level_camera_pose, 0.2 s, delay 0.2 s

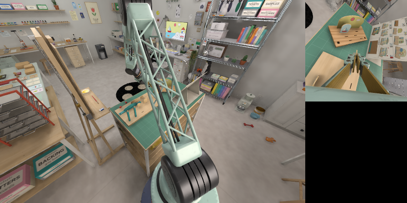R 26 622 912, 61 75 24, 74 -44 -51, 3. Camera 770, 0 67 74, 100 0 0
R507656478561575524574456449003

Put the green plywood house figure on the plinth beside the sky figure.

R514656485557582509580447472000
